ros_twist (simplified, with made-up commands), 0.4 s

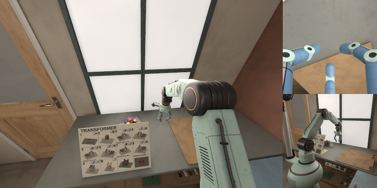R 567 -45 163, 0 1 -100, 56 -83 -1, 40, tips 0 -28 147, 25 14 147, -24 14 147. Base. Camera 57 198 734, 84 -11 -53, -13 -99 0

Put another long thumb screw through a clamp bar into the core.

twist: {linear: {x: -0.063, y: -0.238, z: 0.000}, angular: {x: 0.01, y: 0.00, z: 0.41}}
gripper: {position: 0.040}
thumb: {thumb_x: 0.000, thumb_y: 0.000, thumb_z: 0.000}
index: {index_x: 0.000, index_y: 0.000, index_z: 0.000}
middle: {middle_x: 0.000, middle_y: 0.000, middle_z: 0.000}
cmd_vel: {linear: {x: 0.000, y: 0.000}, angular: {z: 0.000}}
